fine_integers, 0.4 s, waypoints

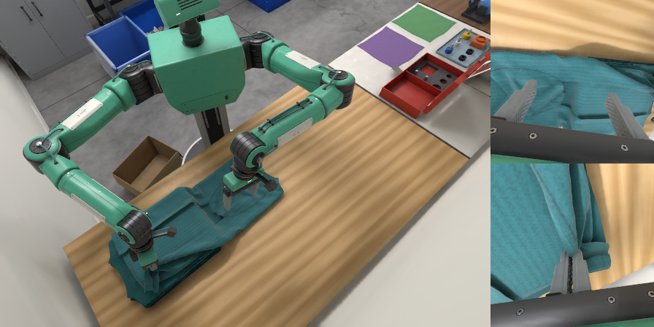R 705 -340 937, 28 -12 -95, 94 22 25, 3. L 636 -8 1085, 16 -22 -96, 34 -90 26, 90. Base. Camera 1004 -48 1900, -51 9 -86, 29 95 -7
70472,-33983,93659,17886,22086,1261,294,63619,-775,108472,28386,5255,1677,9032,0,0,0

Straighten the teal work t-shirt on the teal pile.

70413,-34175,93459,17928,22033,1296,157,63669,-702,108496,28371,5492,1639,9032,-5,-1,3
